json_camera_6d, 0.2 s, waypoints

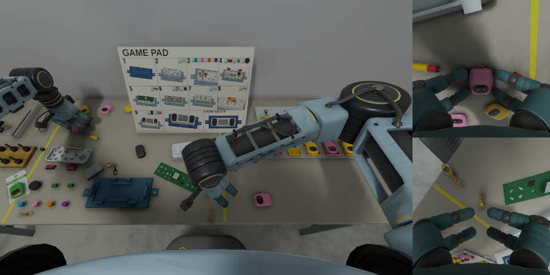R 21 142 512, 11 44 89, -75 -55 37, 17, tips 18 -17 109, 19 16 109, -19 16 109, -19 -16 109. L -484 -38 678, 1 56 83, -96 -23 17, 38, tips 19 27 111, 19 -27 111, -19 -27 112, -19 27 111. Base. Head 0 56. Camera 1318, 0 -56 -83
{"right": {"position": [0.021, 0.142, 0.512], "rotation": [-0.652, 0.709, -0.267, -0.750, -0.551, 0.367], "gripper": 0.017, "thumb": [0.018, -0.017, 0.109], "index": [0.019, 0.016, 0.109], "middle": [-0.019, 0.016, 0.109], "ring": [-0.019, -0.016, 0.109]}, "left": {"position": [-0.484, -0.038, 0.678], "rotation": [-0.288, 0.795, -0.533, -0.958, -0.234, 0.168], "gripper": 0.038, "thumb": [0.019, 0.027, 0.111], "index": [0.019, -0.027, 0.111], "middle": [-0.019, -0.027, 0.112], "ring": [-0.019, 0.027, 0.111]}, "base": [0.000, 0.000, 0.000], "head": [0.001, 0.979]}

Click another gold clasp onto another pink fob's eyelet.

{"right": {"position": [0.020, 0.142, 0.512], "rotation": [-0.652, 0.709, -0.268, -0.749, -0.551, 0.368], "gripper": 0.017, "thumb": [0.018, -0.017, 0.109], "index": [0.019, 0.016, 0.109], "middle": [-0.019, 0.017, 0.109], "ring": [-0.019, -0.016, 0.109]}, "left": {"position": [-0.484, -0.035, 0.681], "rotation": [-0.289, 0.794, -0.535, -0.957, -0.232, 0.172], "gripper": 0.033, "thumb": [0.019, 0.025, 0.110], "index": [0.019, -0.024, 0.109], "middle": [-0.019, -0.024, 0.110], "ring": [-0.019, 0.025, 0.110]}, "base": [0.000, 0.000, 0.000], "head": [-0.001, 0.977]}
